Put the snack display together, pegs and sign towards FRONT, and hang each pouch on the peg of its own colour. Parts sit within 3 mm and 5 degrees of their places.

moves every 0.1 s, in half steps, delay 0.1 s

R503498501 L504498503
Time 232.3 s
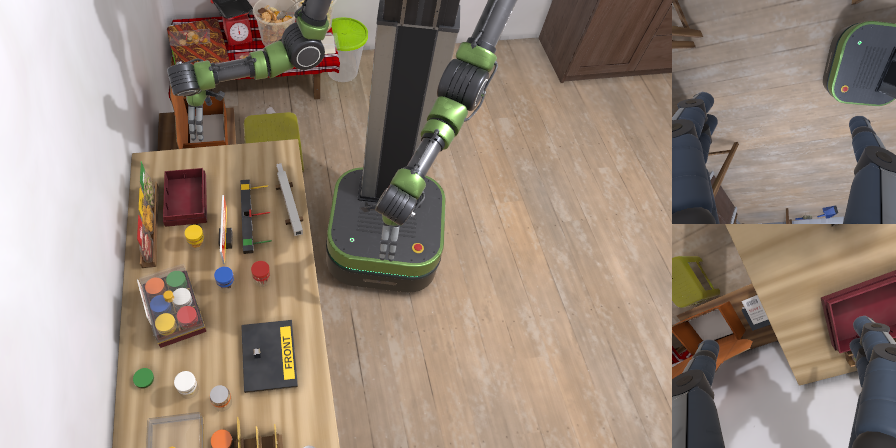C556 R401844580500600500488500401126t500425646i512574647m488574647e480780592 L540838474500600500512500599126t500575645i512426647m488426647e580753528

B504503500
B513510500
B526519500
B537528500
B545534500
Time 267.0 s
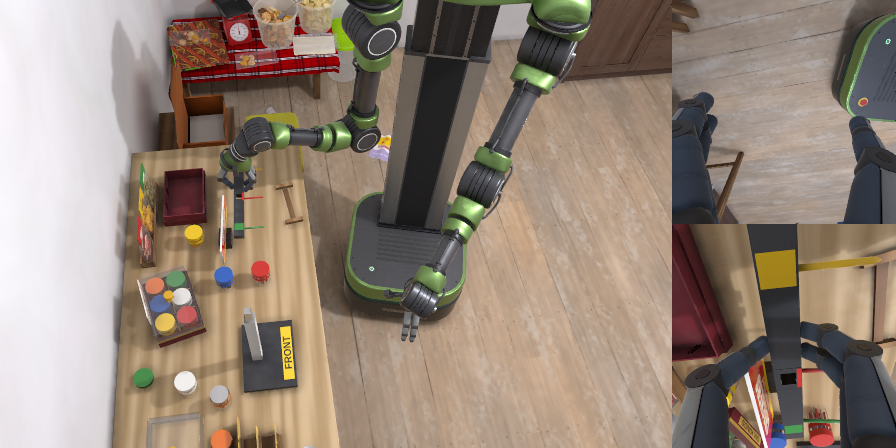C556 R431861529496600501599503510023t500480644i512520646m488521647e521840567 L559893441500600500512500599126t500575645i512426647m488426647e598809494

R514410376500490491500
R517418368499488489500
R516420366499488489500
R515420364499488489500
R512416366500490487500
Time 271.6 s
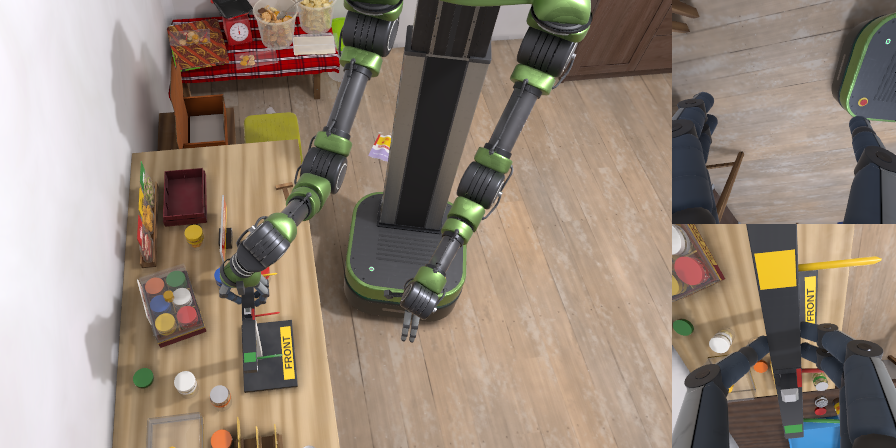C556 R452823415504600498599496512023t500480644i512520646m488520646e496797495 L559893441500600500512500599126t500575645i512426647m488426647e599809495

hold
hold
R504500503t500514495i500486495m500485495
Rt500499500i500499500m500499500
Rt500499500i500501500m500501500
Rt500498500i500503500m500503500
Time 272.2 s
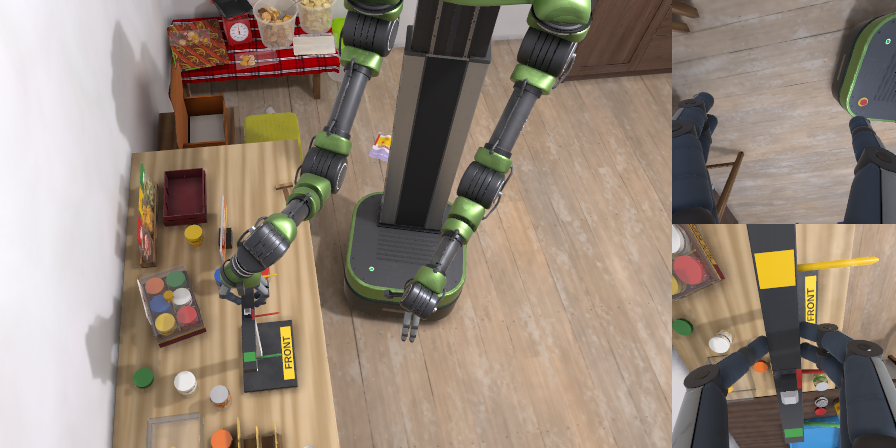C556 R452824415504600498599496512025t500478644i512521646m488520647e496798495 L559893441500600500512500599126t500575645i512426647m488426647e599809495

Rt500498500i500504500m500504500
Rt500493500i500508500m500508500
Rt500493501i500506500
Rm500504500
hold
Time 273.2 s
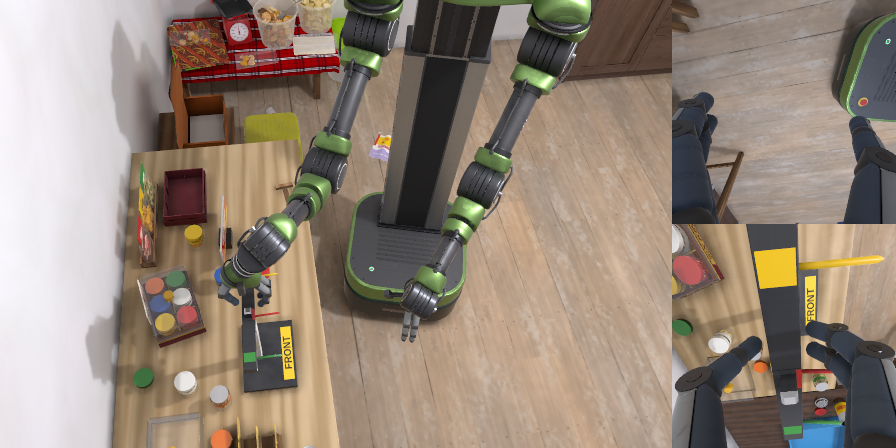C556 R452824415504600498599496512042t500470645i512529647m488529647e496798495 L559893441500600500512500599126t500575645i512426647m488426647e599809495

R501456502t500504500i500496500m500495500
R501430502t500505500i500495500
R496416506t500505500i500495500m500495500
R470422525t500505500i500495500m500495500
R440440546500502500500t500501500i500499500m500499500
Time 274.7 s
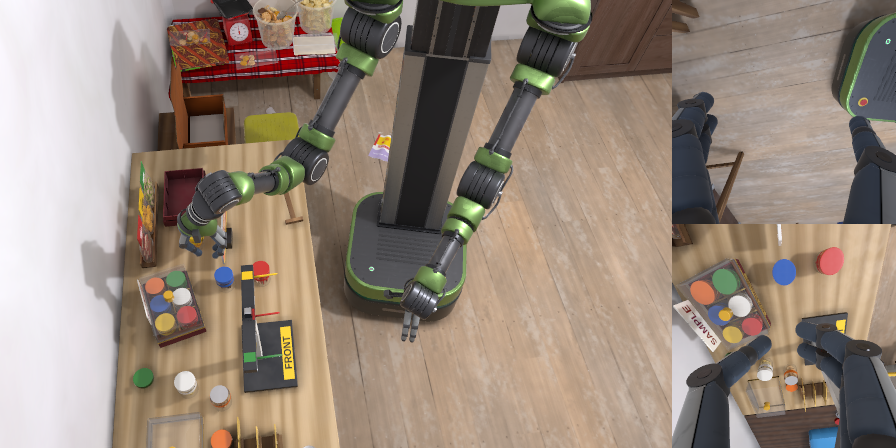C556 R424822449504600497599496510024t500479646i512520647m488520646e484810513 L559893441500600500512500599126t500575645i512426647m488426647e599809495

R498580631
R498580631502500504500
R498580631502500504500
R498578631504500503500
R500574626504500503500
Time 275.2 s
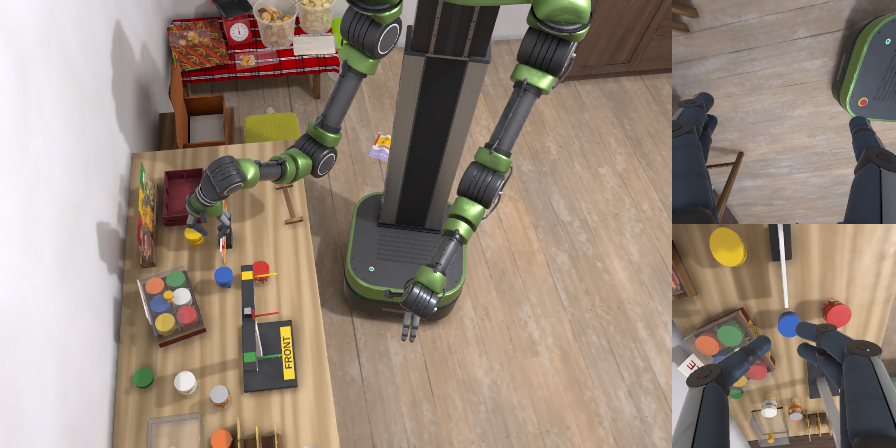C556 R422838474502600499600498509024t500479646i512520647m488520646e490825531 L559893441500600500512500599126t500575645i512426647m488426647e599809494

R502568616504500503500
R503556596
R504542573
R504524545501502502500
R503512525
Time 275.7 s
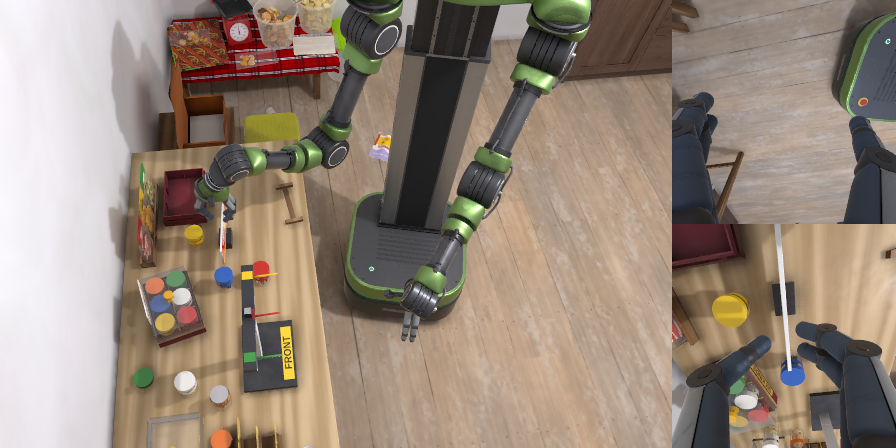C556 R422851495501600500600499509024t500479646i512520647m488520646e498833546 L559893441500600500512500599126t500575645i512426647m488426647e599809494

hold
hold
hold
R503518501
R503538501
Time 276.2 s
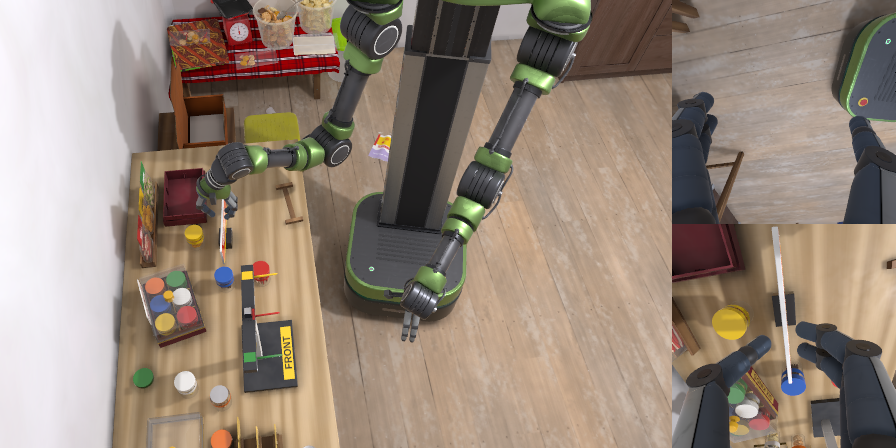C556 R422853498500600500600500508024t500479646i512520647m488520646e500834548 L559893441500600500512500599126t500575645i512426647m488426647e599809494

R504560500500498500500
R503568501
R503568501
R503558501
R503540501
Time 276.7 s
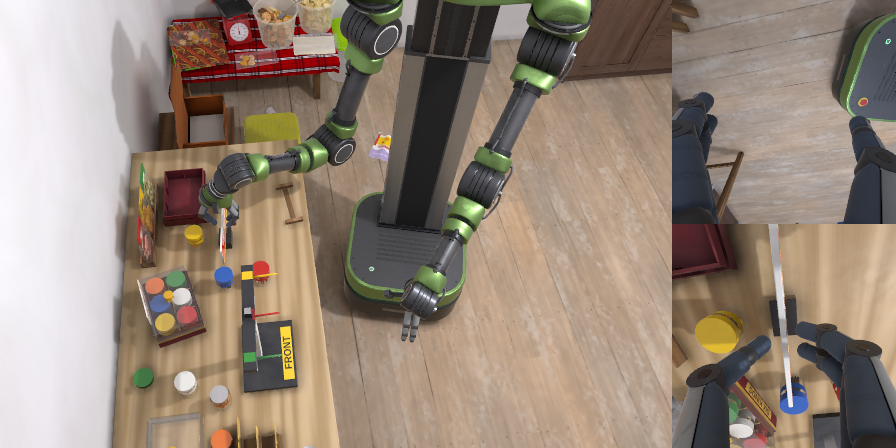C556 R422864498501600501600499509024t500479646i512520647m488520646e503835551 L559893441500600500512500599126t500575645i512426647m488426647e599809494

hold
hold
Rt500505500i500496500m500496500
Rt500506500i500495500
Ri500495500m500496500
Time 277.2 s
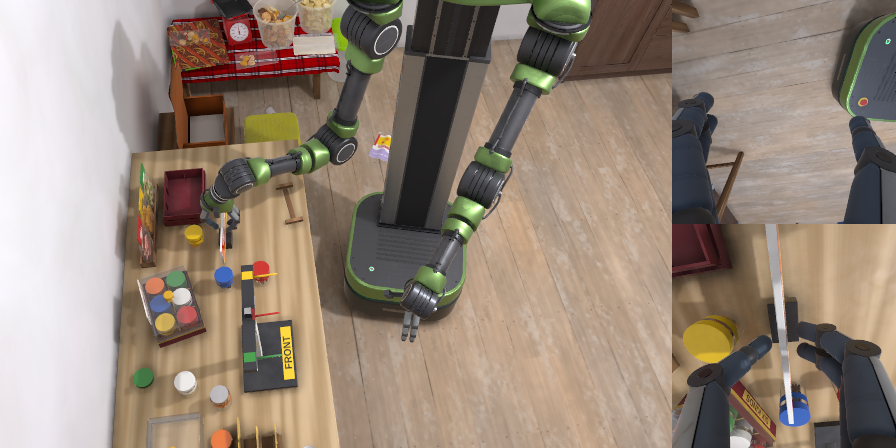C556 R422868498500600501600500509020t500481646i512518647m488519646e504836552 L559893441500600500512500599126t500575645i512426647m488426647e599809494

Rt500506500i500495500m500495500
Rt500506500i500495500
Rt500506500i500495500m500495500
Rt500506500i500495500m500495500
Rt500506500i500495500m500495500
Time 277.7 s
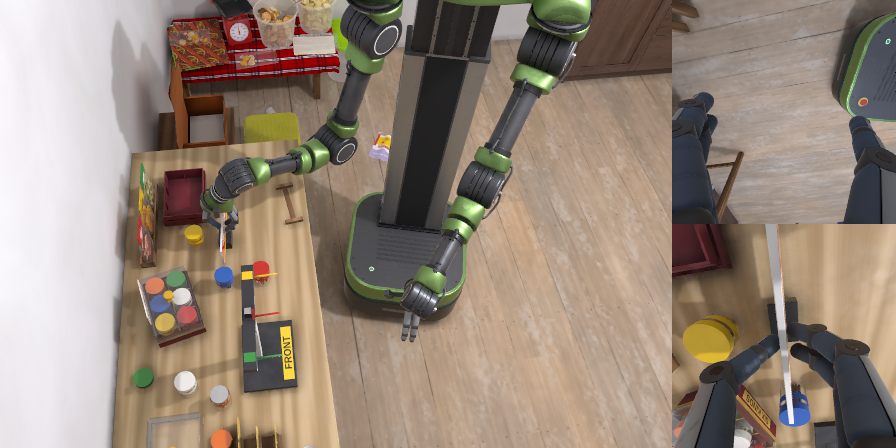C556 R422868498500600501600500509005t500489646i512511647m488512646e504836552 L559893441500600500512500599126t500575645i512426647m488426647e599809494

Rt500501499i500499499m500495500
Rt500505498i500496498m500498499
Rt500510495i500492497m500494497
Rt500516492i500488495m500491495
R501496502t500516492i500487495m500489495
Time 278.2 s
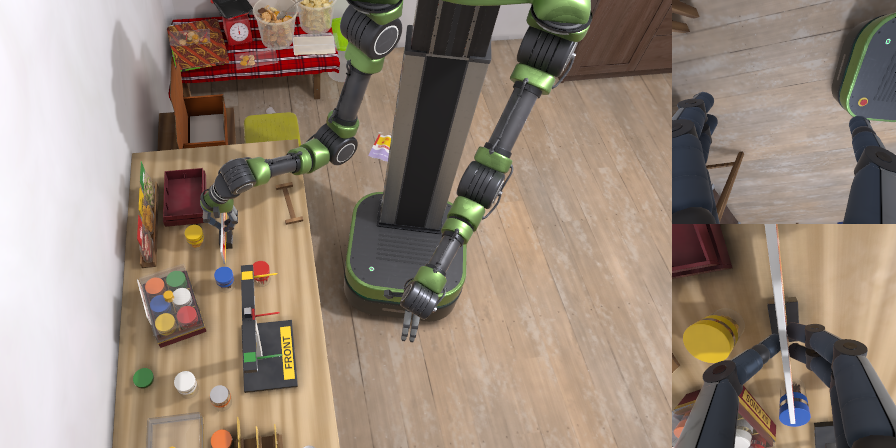C556 R422868498500600500600500509001t500491646i512510647m488510647e504836552 L559893441500600500512500599126t500575645i512426647m488426647e599809494

R501482502
R501466502
R501446502
R503436501
R504436503
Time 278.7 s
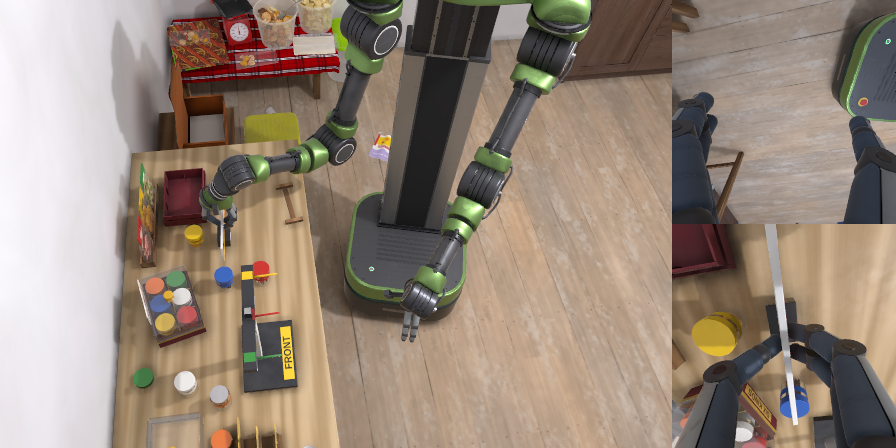C556 R422863498500600500600500509001t500492645i512510647m488510646e503836551 L559893441500600500512500599126t500575645i512426647m488426647e599809494

R504442503
R503460501
hold
hold
hold
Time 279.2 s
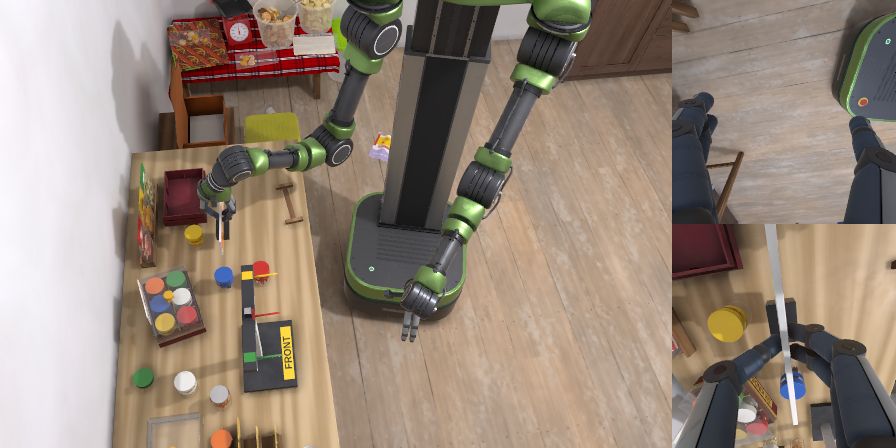C556 R422855498500600500600500509001t500492645i512510647m488510646e501835549 L559893441500600500512500599126t500575645i512426647m488426647e599809494

hold
R501484488
R502470472
R502448448
R504430429
R504416412
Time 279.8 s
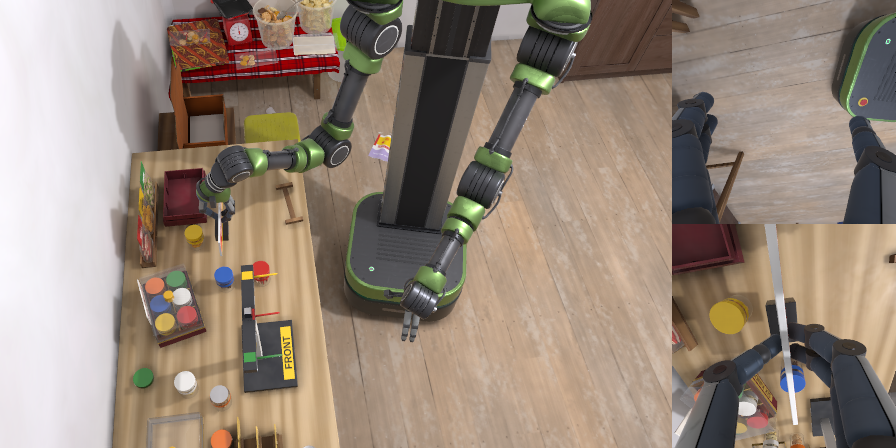C556 R422852494500600500600500509001t500492645i512510647m488510646e499833546 L559893441500600500512500599126t500575645i512426647m488426647e599809494

R508406401499500498500
R509402394
R510400391
R512400390
R514398389
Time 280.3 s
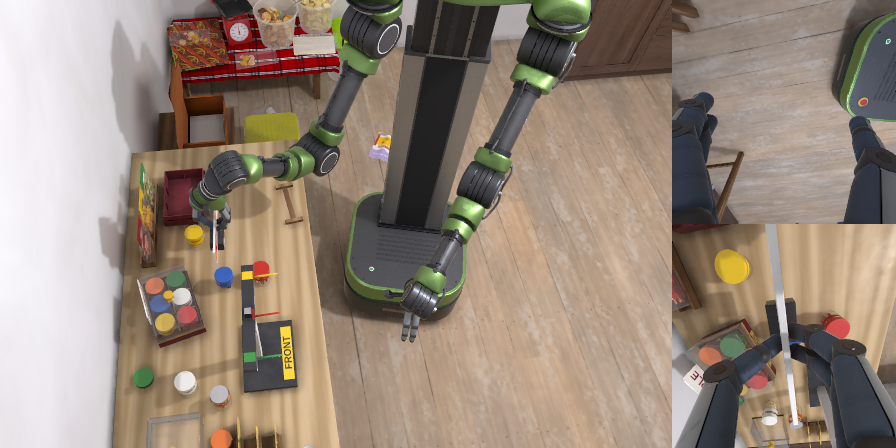C556 R423836476501600501600499509001t500492645i512510647m488510646e490825531 L559893441500600500512500599126t500575645i512426647m488426647e599809494

R515398391500500500500
R517398392
R522398392
R528398391
R538402393500500500500
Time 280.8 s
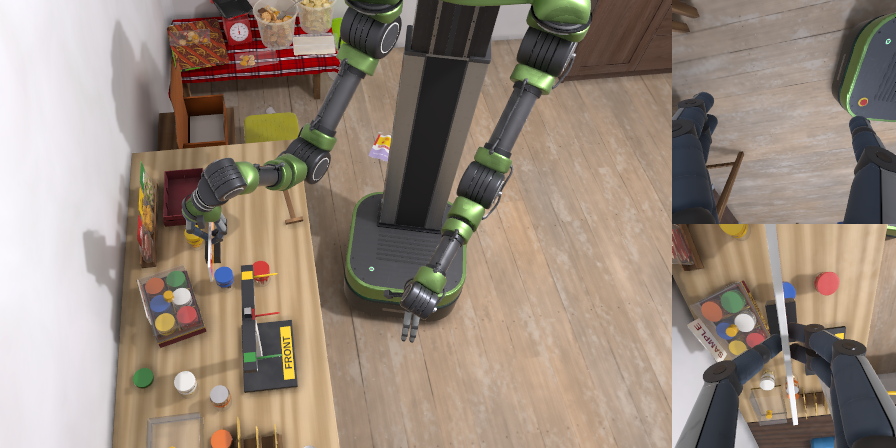C556 R426817454501600501600499509001t500492645i512510647m488510646e484810513 L559893441500600500512500599126t500575645i512426647m488426647e599809495

R548406395502500499500
R563412399
R575418402501500497500
R588426405
R596434408498500496500t500514494i500487494m500488495
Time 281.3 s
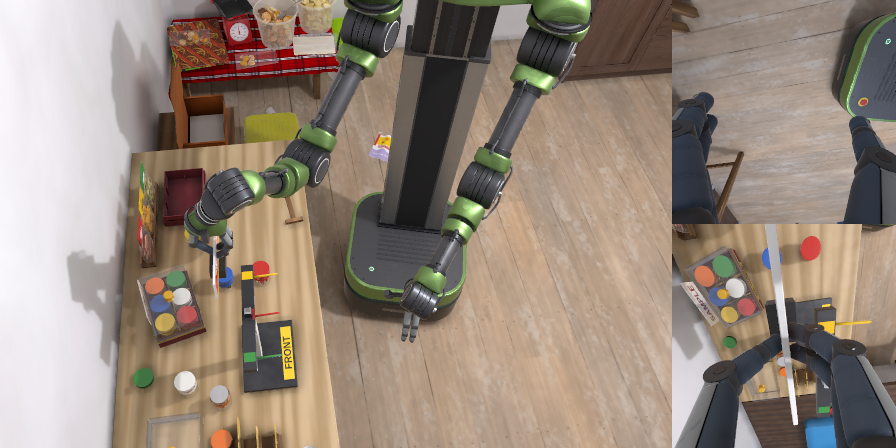C556 R435800434502600502600498509001t500492645i512510647m488510646e485793497 L559893441500600500512500599126t500575645i512426647m488426647e599809495

R604444411498498496500
R609454413
R606468416498498496500
R597482421
R579494434
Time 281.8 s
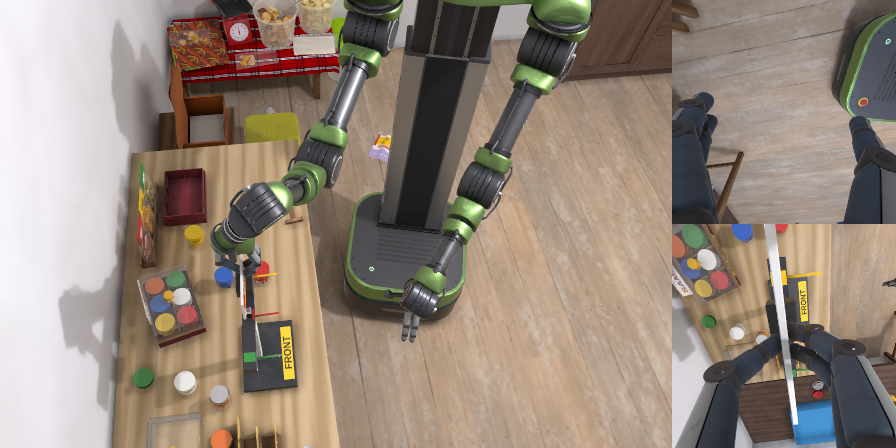C556 R454790416504600502599496509001t500492646i512509647m488510646e494780486 L559893441500600500512500599126t500575645i512426647m488426647e599809495

R558502450
R536504469
R520500486
hold
hold
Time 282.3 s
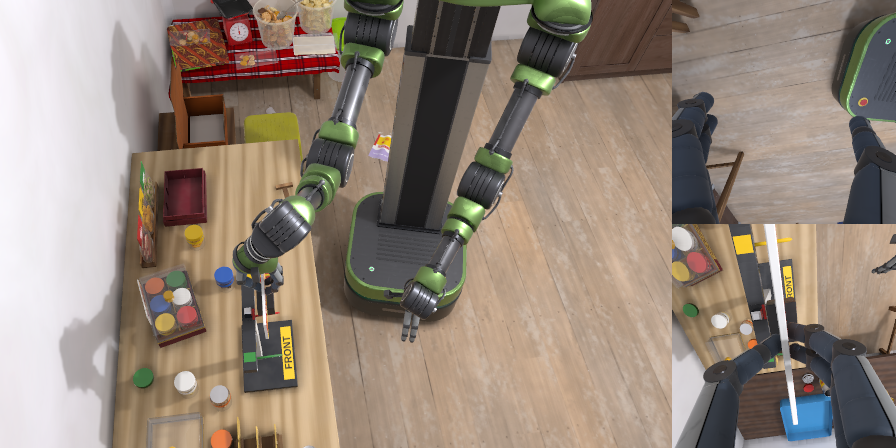C556 R464790406505600502599495510001t500492646i512509647m488510646e500774482 L559893441500600500512500599126t500575645i512426647m488426647e599809495

hold
R487502502
R471506500
R453510500
R445512500498500501500
R447518501
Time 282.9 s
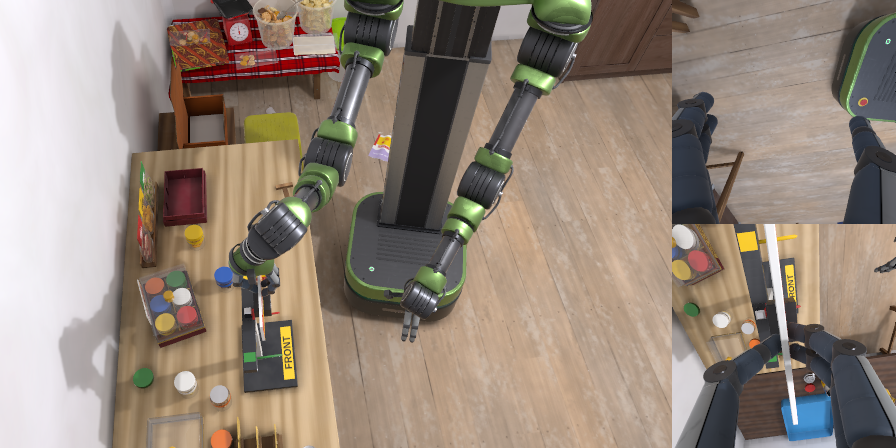C556 R461791406505600502599495510001t500492646i512509647m488510646e498773482 L559893441500600500512500599126t500575645i512426647m488426647e599809495

R457522503
R475524503
R490524502
R497526504
R501530502
